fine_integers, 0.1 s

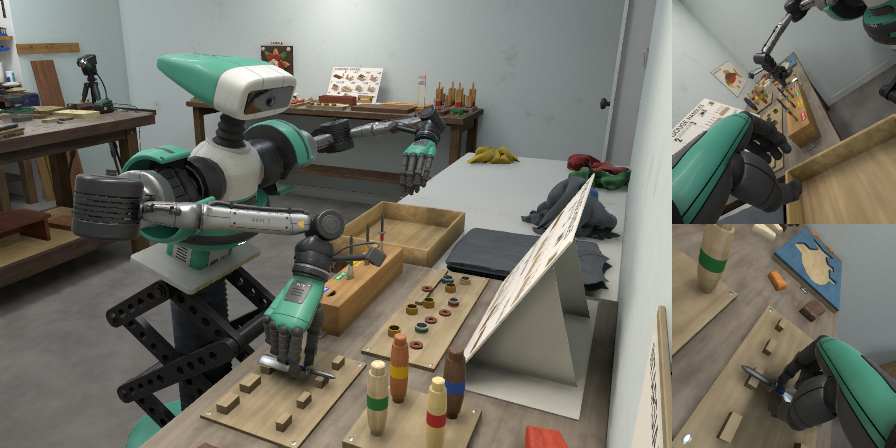R 497 -367 28, 0 0 -100, 0 -100 0, 10, tips 15 29 125, 15 64 126, 7 44 74, -10 41 66, -21 39 60. L 427 291 150, 3 -34 -94, -8 94 -34, 34, tips 15 -22 125, 21 -71 125, 4 -71 126, -12 -72 122, -27 -74 109. Base. Camera 901 -1038 524, -43 84 -32, 89 45 0
49745,-36723,2837,-31410,-6,-38,1019,1516,2899,12481,1511,6438,12587,662,4398,7387,-986,4059,6597,-2145,3935,5962,42726,29088,14964,-1336,30787,-5442,3430,1520,-2195,12457,2100,-7133,12530,402,-7118,12555,-1245,-7221,12164,-2743,-7433,10920,0,0,0

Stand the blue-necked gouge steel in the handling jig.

49739,-36729,2839,-31405,-8,-34,79,1516,3599,12481,1611,5738,12587,658,4393,7336,-989,4060,6546,-2122,3937,5973,42743,29091,14976,-1337,30788,-5441,3422,1480,-2239,12496,2097,-7173,12542,405,-7137,12561,-1247,-7226,12167,-2738,-7453,10930,1,-3,0
